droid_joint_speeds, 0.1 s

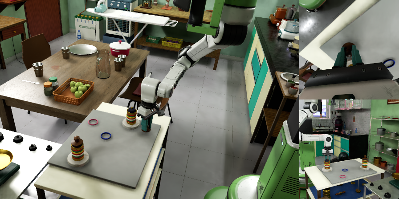R joints 62 56 -135 132 36 -87 109, 595 64 53, 0 0 -100, 38 92 0, 20. Torso joints 519. Base. Camera 335 1036 817, 22 -83 -52, -95 -30 8

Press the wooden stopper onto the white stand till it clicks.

[-0.07, 0.25, 0.56, 0.29, 0.53, -0.26, -0.04, 1.00, 0.006, 0.000, 0.000, 0.00]
